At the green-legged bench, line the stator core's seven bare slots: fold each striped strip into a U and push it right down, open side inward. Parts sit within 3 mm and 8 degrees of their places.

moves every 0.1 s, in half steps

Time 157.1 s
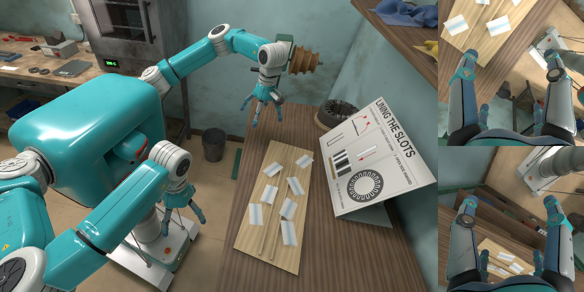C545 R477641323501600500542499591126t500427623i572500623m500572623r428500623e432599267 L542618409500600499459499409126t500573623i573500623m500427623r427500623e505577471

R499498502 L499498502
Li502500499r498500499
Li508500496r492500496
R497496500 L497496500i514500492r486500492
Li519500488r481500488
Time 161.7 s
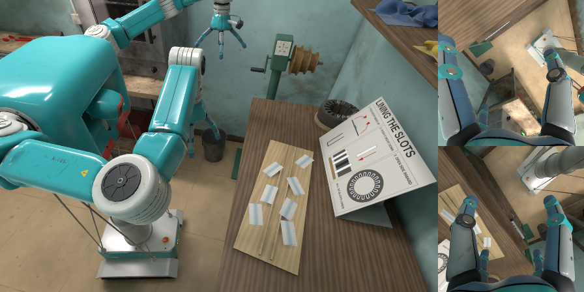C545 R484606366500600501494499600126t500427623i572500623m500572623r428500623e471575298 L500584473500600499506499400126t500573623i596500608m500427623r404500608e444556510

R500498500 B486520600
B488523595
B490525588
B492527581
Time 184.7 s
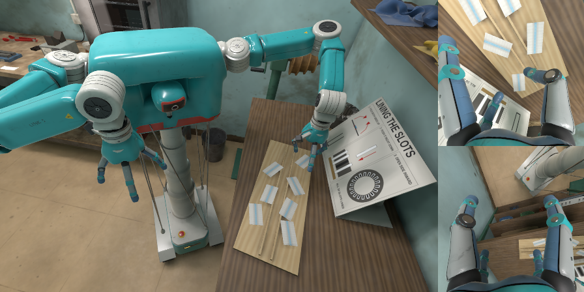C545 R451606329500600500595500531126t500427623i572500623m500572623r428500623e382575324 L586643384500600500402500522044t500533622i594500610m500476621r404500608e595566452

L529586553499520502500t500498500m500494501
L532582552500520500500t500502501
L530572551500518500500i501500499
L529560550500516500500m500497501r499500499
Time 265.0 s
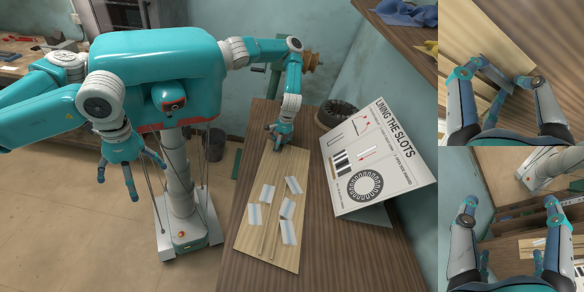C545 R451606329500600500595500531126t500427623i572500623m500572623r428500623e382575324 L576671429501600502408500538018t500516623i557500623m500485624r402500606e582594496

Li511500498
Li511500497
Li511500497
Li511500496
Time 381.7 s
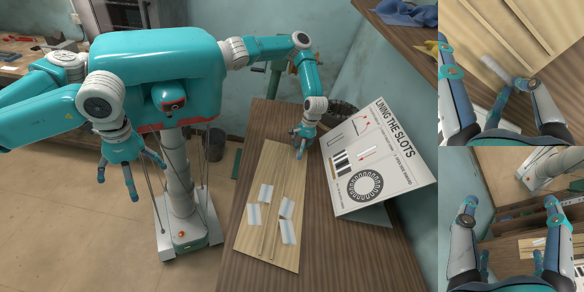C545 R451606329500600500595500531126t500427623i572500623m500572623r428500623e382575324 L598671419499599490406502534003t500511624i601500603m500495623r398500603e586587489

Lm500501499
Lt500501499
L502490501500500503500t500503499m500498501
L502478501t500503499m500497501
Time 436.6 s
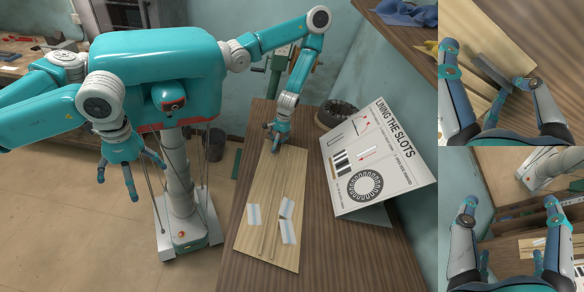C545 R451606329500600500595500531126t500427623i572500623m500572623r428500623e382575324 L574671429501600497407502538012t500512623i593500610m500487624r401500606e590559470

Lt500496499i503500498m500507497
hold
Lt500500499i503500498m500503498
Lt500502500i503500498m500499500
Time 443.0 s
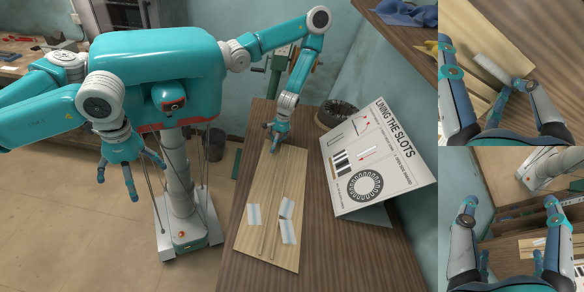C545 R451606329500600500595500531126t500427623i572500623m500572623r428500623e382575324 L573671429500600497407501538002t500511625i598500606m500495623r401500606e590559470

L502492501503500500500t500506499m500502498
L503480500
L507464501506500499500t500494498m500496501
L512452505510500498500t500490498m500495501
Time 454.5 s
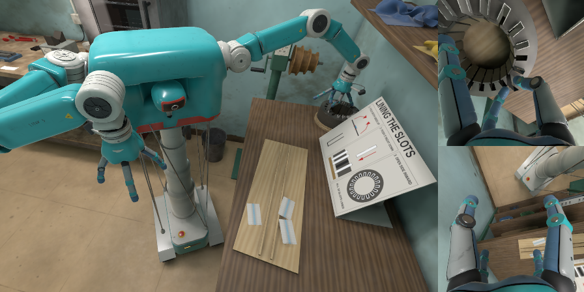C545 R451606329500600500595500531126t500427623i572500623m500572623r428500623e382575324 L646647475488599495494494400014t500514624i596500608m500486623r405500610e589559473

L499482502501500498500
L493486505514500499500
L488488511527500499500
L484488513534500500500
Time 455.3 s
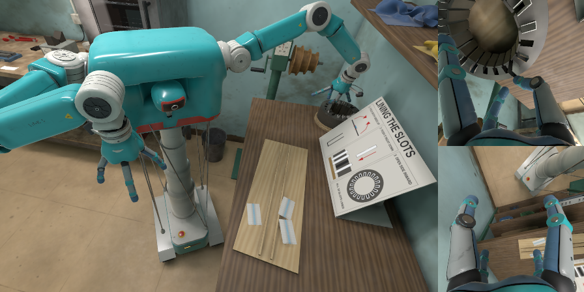C545 R451606329500600500595500531126t500427623i572500623m500572623r428500623e382575324 L643645478488597521495520402015t500514624i596500608m500486623r405500609e588555472

L499522502
L499520502
L499520502
L502516501
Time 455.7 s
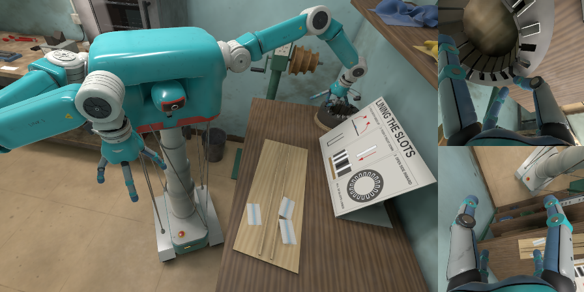C545 R451606329500600500595500531126t500427623i572500623m500572623r428500623e382575324 L643650478488597520495520402014t500514624i596500608m500486623r405500609e589558472

L502510501
L499506502
L497504500
L499504502
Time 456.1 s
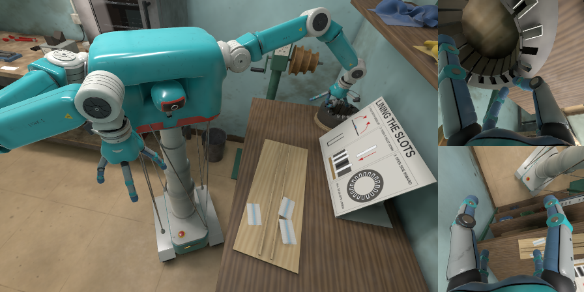C545 R451606329501600500595500531126t500427623i572500623m500572623r428500623e382575324 L643651478489597520495520402013t500513623i596500608m500486623r405500609e589559472

L499502502
L497492503
L499480502498500499500t500503501
L504474501486500498500
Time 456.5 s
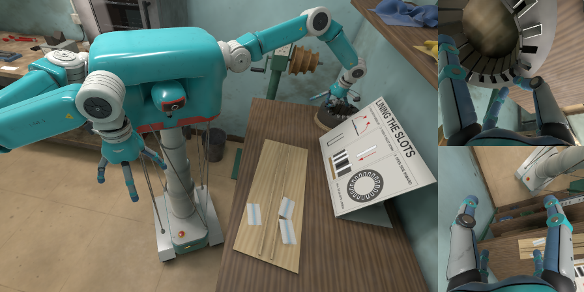C545 R451606329500600500595500531126t500427623i572500623m500572623r428500623e382575324 L643650478489597520495519402015t500514623i596500608m500486623r405500609e589558472

L513474500473498498500t500501500
L518480497466496497500t500499500
L520488491464496496500
L520496485464496496500
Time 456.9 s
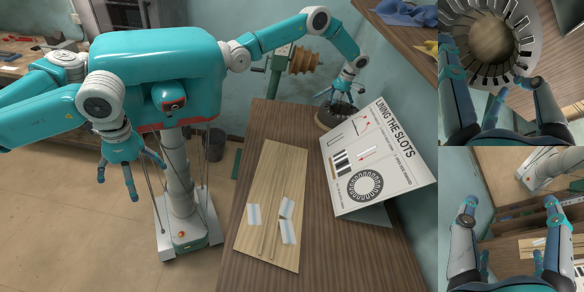C545 R451606329500600500595500531126t500427623i572500623m500572623r428500623e382575324 L647646476491600497497496400015t500514624i596500608m500486623r405500609e588558473

L517502486464498496500
L512514492464498496500
L505522497464496496500
L502526501467496496500
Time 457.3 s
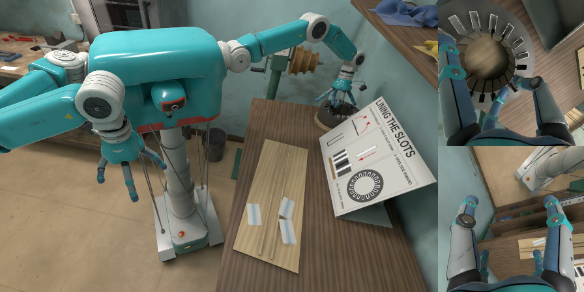C545 R451606329500600500595500531126t500427623i572500623m500572623r428500623e382575324 L649649473493595470498470405014t500514624i596500608m500486623r405500609e590565474

L500524503470496496500
L497514503481498497500
L499502502493500499500
hold
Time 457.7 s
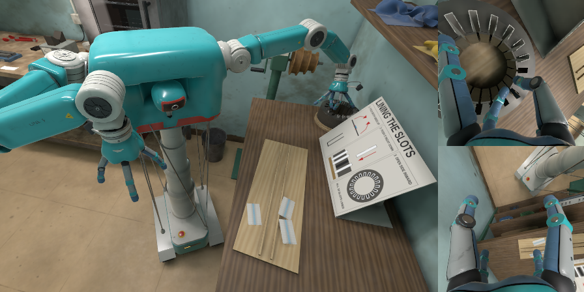C545 R451606329500600500595500531126t500427623i572500623m500572623r428500623e382575324 L650652473496590457498457410014t500514624i596500608m500486623r405500609e591570475

hold
hold
L494498501
L489498501
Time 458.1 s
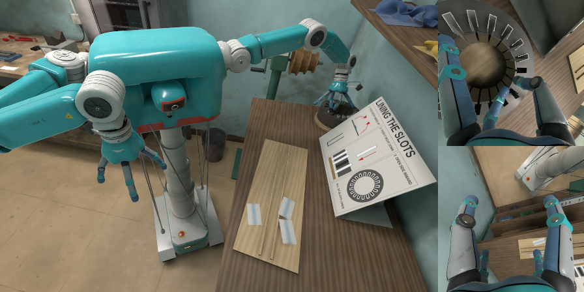C545 R451606329500600500595500531126t500427623i572500623m500572623r428500623e382575324 L649652473496590457498457410014t500514624i596500608m500486623r405500609e591570475

L490498502
L493498502
L494498501
hold
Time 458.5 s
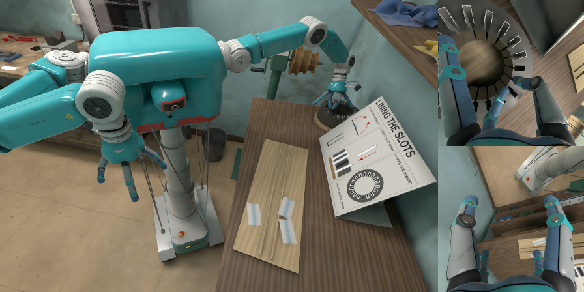C545 R451606329500600500595500531126t500427623i572500623m500572623r428500623e382575324 L647652473496590457498457410014t500514624i596500608m500486623r405500609e591568475

L496498499
L497498497
L498498496
L497498495
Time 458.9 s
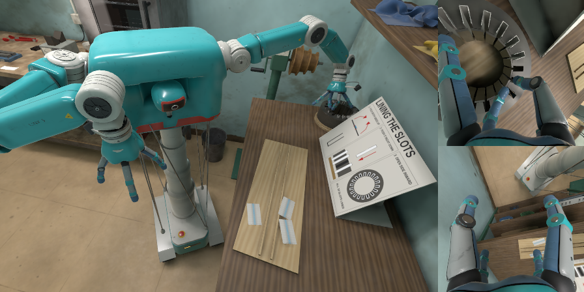C545 R451606329500600500595500531126t500427623i572500623m500572623r428500623e382575324 L647652472496590457498457410014t500514624i596500608m500486623r405500609e590567475

hold
hold
hold
L497498503
L499498504
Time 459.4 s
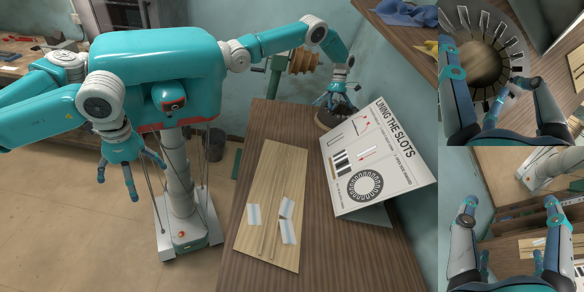C545 R451606329500600500595500531126t500427623i572500623m500572623r428500623e382575324 L647652472496590457498457410015t500514624i596500608m500486623r405500609e590566475

L501498506
L501498506
L501498508
L501498508
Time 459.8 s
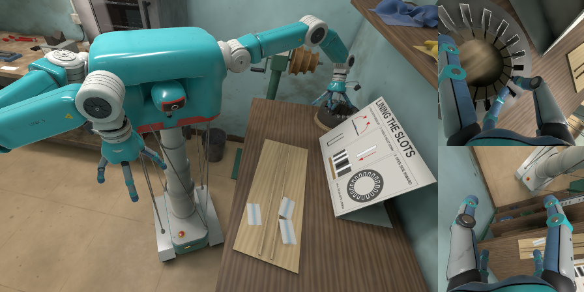C545 R451606329500600500595500531126t500427623i572500623m500572623r428500623e382575324 L647652473496590457498457410015t500514624i596500608m500486623r405500609e590567475

L501498506
L505496504
L507492504
L509482502
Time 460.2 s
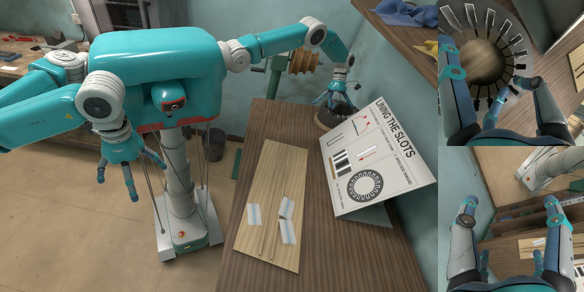C545 R451606329500600500595500531126t500427623i572500623m500572623r428500623e382575324 L648652474496590457498457410015t500514624i596500608m500486623r405500609e591568475

L508472499503502500500
L504470501514502502500
L500474503526502503500
L497478503533502504500
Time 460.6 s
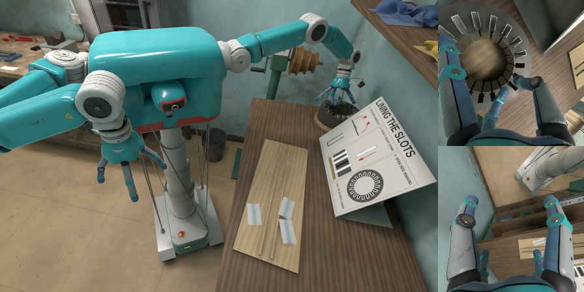C545 R451606329500600500595500531126t500427623i572500623m500572623r428500623e382575324 L649647474494594466498466406015t500514624i596500608m500486623r405500609e590564474

L497480503534504503500
L499478504534504503500
L499478504534504503500
L499480504534504503500
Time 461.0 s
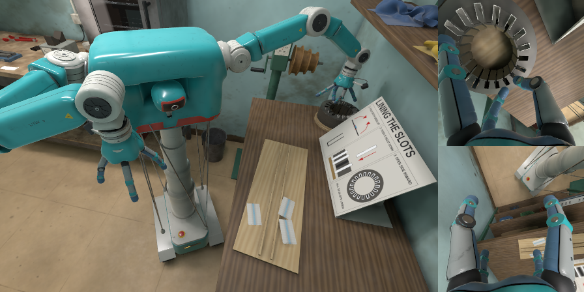C545 R451606329500600500595500531126t500427623i572500623m500572623r428500623e382575324 L648643476491599492496491400015t500514624i596500608m500486623r405500609e588558473

L499480504536504504500
L499480504536502504500
L499482504532502503500
L500486503520502501500
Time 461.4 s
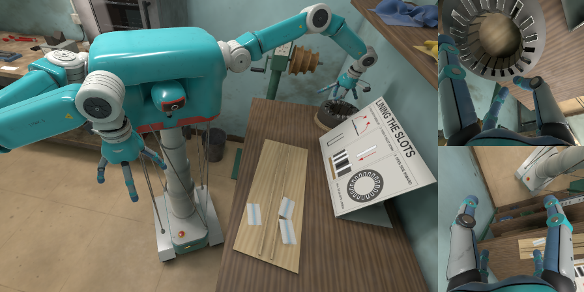C545 R451606329500600500595500531126t500427623i572500623m500572623r428500623e382575324 L648639477489598517494516402015t500514624i596500608m500486623r405500609e588556471

hold
L499498502
hold
hold
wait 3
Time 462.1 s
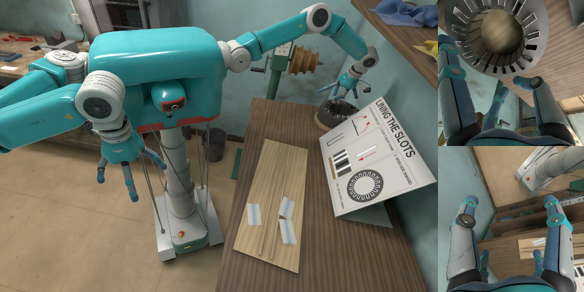C545 R451606329500600500595500531126t500427623i572500623m500572623r428500623e382575324 L648638477489597520494520402015t500514624i596500608m500486623r405500609e588556471

Le501506508
hold
hold
hold
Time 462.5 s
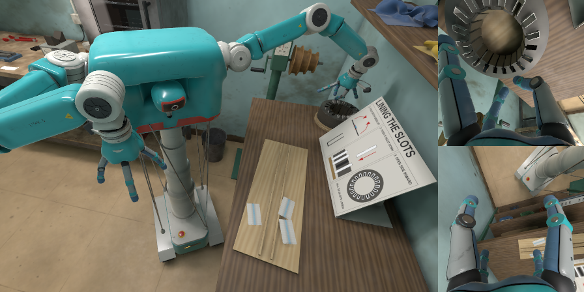C545 R451606329500600500595500531126t500427623i572500623m500572623r428500623e382575324 L648638477489597520494520402015t500514624i596500608m500486623r405500609e588557472

Le499504507
hold
hold
hold
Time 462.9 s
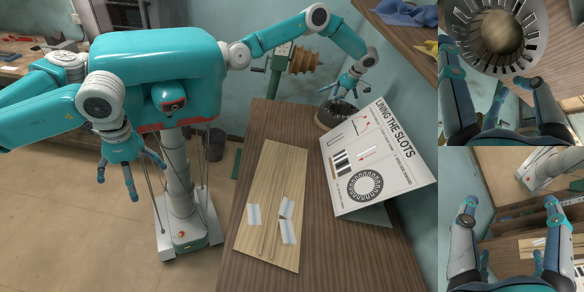C545 R451606329500600500595500531126t500427623i572500623m500572623r428500623e382575324 L648638477489597520494520402015t500514624i596500608m500486623r405500609e588557473

L500498500e499506507
Le500508510
hold
hold
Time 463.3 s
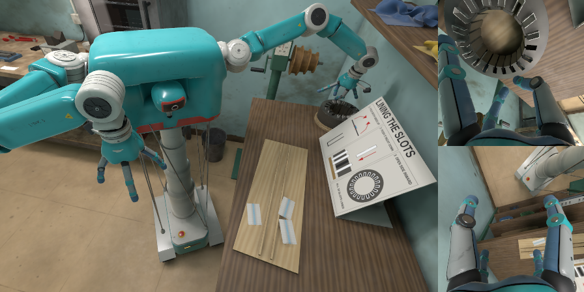C545 R451606329500600500595500531126t500427623i572500623m500572623r428500623e382575324 L648638477489597520494520402015t500514624i596500608m500486623r405500609e588558474

hold
hold
L482490475500508500500t500502500m500499500
L463482451498516499500
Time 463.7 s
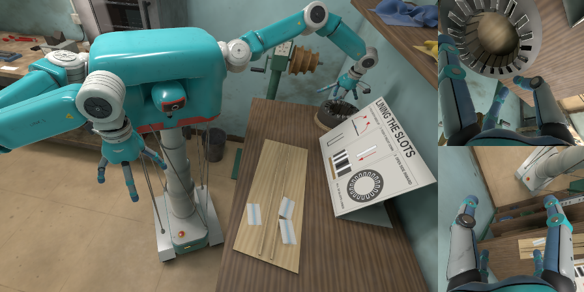C545 R452606329500600500595500531126t500427623i572500623m500572623r428500623e382575324 L646638474490597521490520402016t500515624i596500608m500486623r405500609e587557475

L448474434497520497500
L442472423496522499500
L437476416496524499500
L435480415496524499500e482484519
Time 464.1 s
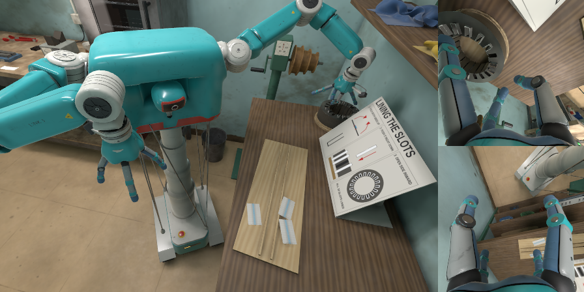C545 R451606329500600500595500531126t500427623i572500623m500572623r428500623e382575324 L633633457495598520474518405017t500516624i596500608m500485623r405500609e581549481

L435484415496524499500e488494514
L435488415496524499500
L435494415494524501500
L435496412494524501500
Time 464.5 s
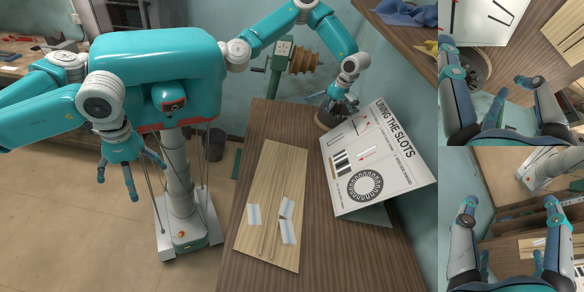C545 R451606329500600500595500531126t500427623i572500623m500572623r428500623e382575324 L619631438499599517458515411017t500516624i596500608m500485623r405500609e580548482

L435498412494524501500
L434498414496524502500
L435500415497524500500
L435502415496524499500
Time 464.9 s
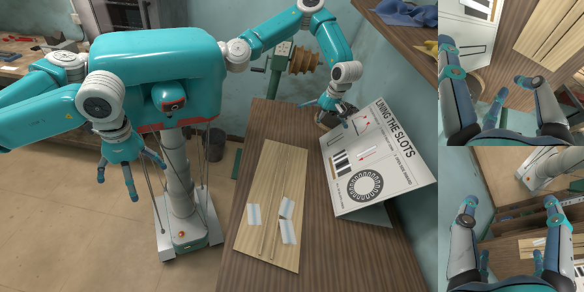C545 R451606329500600500595500531126t500427623i572500623m500572623r428500623e382575324 L605631419503599515442513420017t500516624i596500608m500485623r405500609e584551477

L435502415494524501500
L435502415494524501500
L435502415496524502500
L435504415496524502500
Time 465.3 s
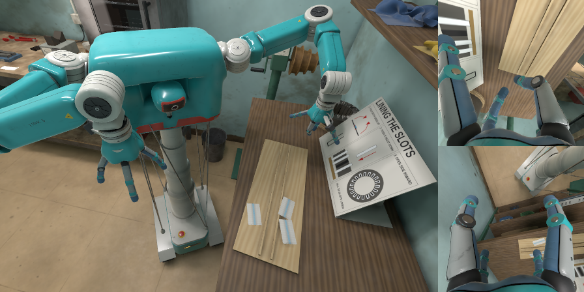C545 R451606329500600500595500531126t500427623i572500623m500572623r428500623e382575324 L592632400504599511428511431017t500516624i596500608m500485623r405500609e590558466

L435504415494524501500
L435506415494524501500e521534416
L435508415496524502500e516536409
L435508415496524502500
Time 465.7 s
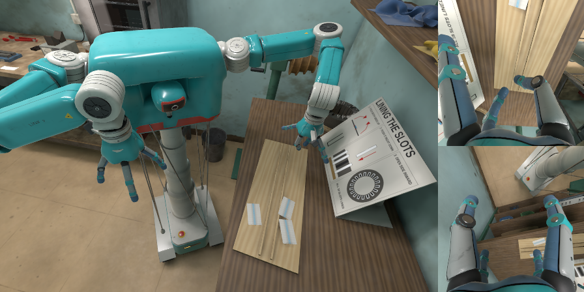C545 R451606329501600500595500531126t500427623i572500623m500572623r428500623e382575324 L578634382505600507417508445017t500516624i596500608m500485623r405500609e595566449

L436512418496524502500
L437514416494526501500
L437516416496526502500
L437520416496524502500
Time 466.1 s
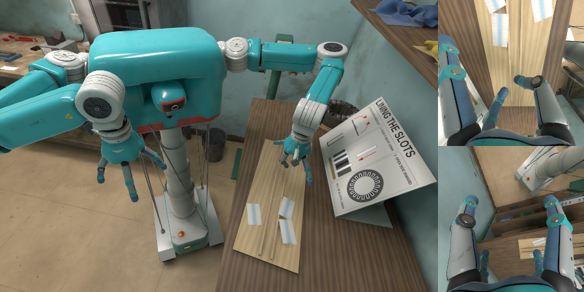C545 R451606329500600500595500531126t500427623i572500623m500572623r428500623e382575324 L564638363505600503408506461017t500516624i596500608m500485623r405500609e594575428

L438524418496524502500
L439528420496524502500
L439536423495524503500e461532418
L442546426495524503500e459532427
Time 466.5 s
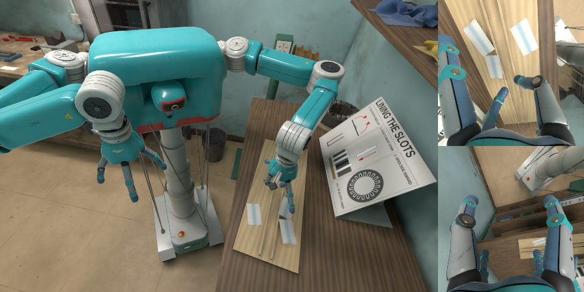C545 R451606329500600500595500531126t500427623i572500623m500572623r428500623e382575324 L551645345503600500403503478017t500516624i596500608m500485623r405500609e587583409

L448558431495524503500
L453566440496524502500
L461564450496522502500
L466560456496520502500
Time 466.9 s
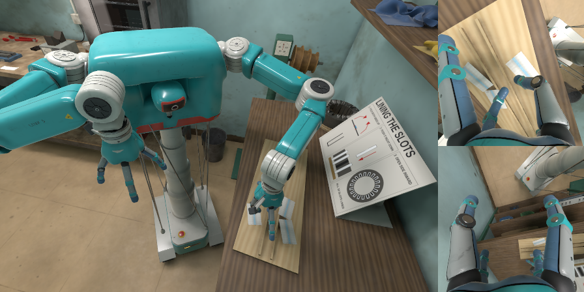C545 R451607328500600500595500531126t500427623i572500623m500572623r428500623e382575324 L541660332501600498400501495017t500516624i596500608m500485623r405500609e578592396

L471548466496516502500
L478534474497512503500
L487518487499506502500
hold
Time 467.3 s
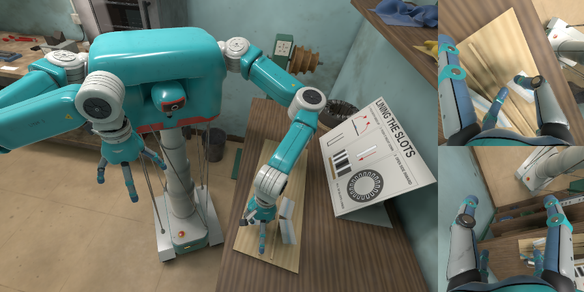C545 R451607328500600500595500531126t500427623i572500623m500572623r428500623e382575324 L537667327500600497400500502017t500516624i596500608m500485623r405500609e572597391

hold
hold
hold
L498514496504500501500
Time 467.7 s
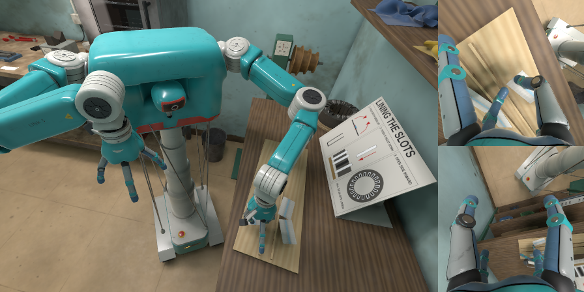C545 R451606329500600500595500531126t500427623i572500623m500572623r428500623e382575324 L538667327500600497400500502017t500516624i596500608m500485623r405500609e572597391

L495530491507500504500
L495530493
L498518499
L501506506
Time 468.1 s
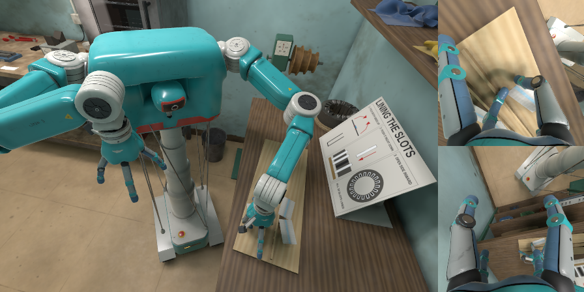C545 R451606329500600500595500531126t500427623i572500623m500572623r428500623e382575324 L537672326498600500400498502017t500516623i596500608m500485623r405500609e569600389

L501504511
L500504516501502498500
L497504519501508498500m500499501
L496504523502512501500
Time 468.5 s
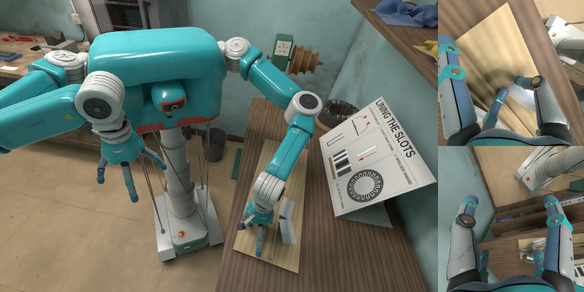C545 R451607328500600500595500531126t500427623i572500623m500572623r428500623e382575324 L536672328499600499400499506016t500515623i596500608m500486623r405500609e570600390

L497504526502514501500t500501500m500498501
L499504530502518501500
L497504534501522498500m500497501
L498504543501528498500
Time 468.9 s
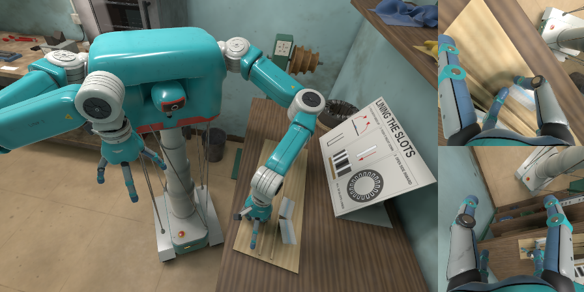C545 R451607328500600500595500531126t500427623i572500623m500572623r428500623e382575324 L536672333499600499402499520016t500515622i596500608m500486622r405500609e573600393

L500504550502532501500
L504504548502530501500t500502501m500497502
L508502543503524500500
L510502542503522500500m500496502
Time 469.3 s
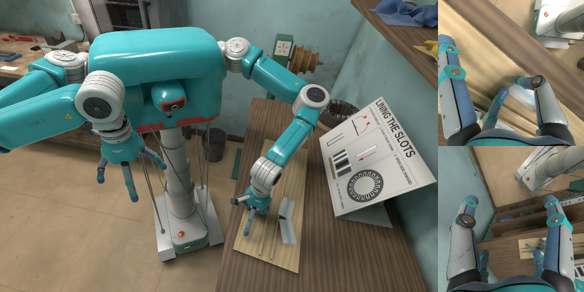C545 R451607329501600500595500531126t500427623i572500623m500572623r428500623e382575324 L537672341499600500408499539017t500516623i596500608m500485623r405500609e577598398

L511504543502518501500m500496502
L523504553502508501500t500501501
L537504565503494500500
L542504571503486500500
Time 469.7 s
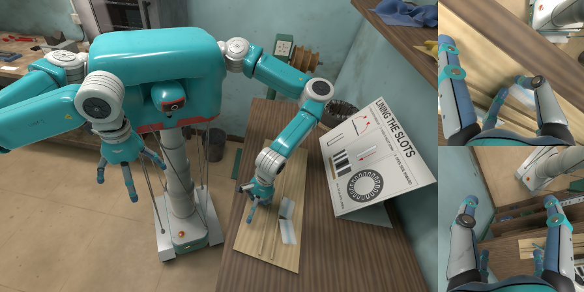C545 R451606329501600500595500531126t500427623i572500623m500572623r428500623e382575324 L542672352498600500409498542017t500516623i596500608m500485623r405500609e584597405

L539504572501486498500
L537504575501488498500m500496502
L533504577503490500500
L531504578502494501500
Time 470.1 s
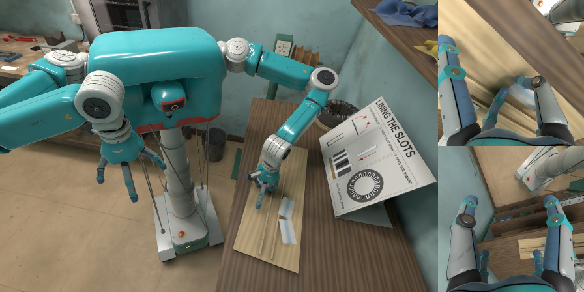C545 R451607329501600500595500531126t500427623i572500623m500572623r428500623e382575324 L549672364499600500406499535018t500516623i596500608m500485623r405500609e591593418

L529504578502496501500
L527504580t500501500m500496502
L527504580503498500500
L527504580
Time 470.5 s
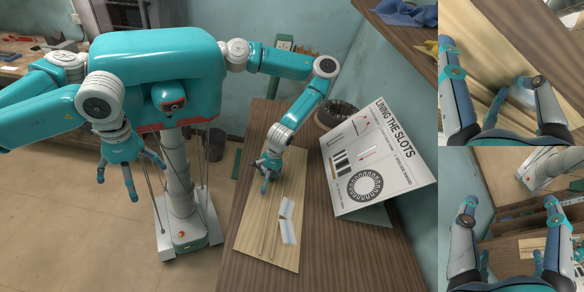C545 R451607329501600500595500531126t500427623i572500623m500572623r428500623e382575324 L555672381498600499406499533018t500516623i596500608m500485623r405500609e595589432

L526504579
L526504579
L526504579
L526504579t500499500
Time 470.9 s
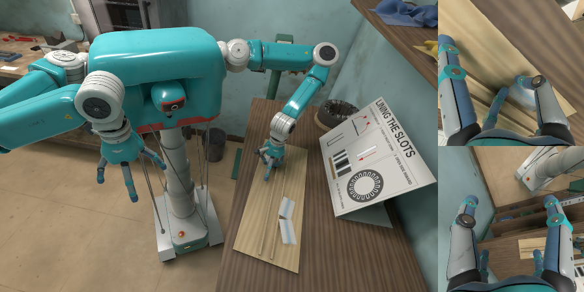C545 R451607329501600500595500531126t500427623i572500623m500572623r428500623e382575324 L560672396499600499406499534018t500516623i596500608m500485623r405500609e597583446

L526504579m500495503
L526502579502498501500
L526502579
L523504569
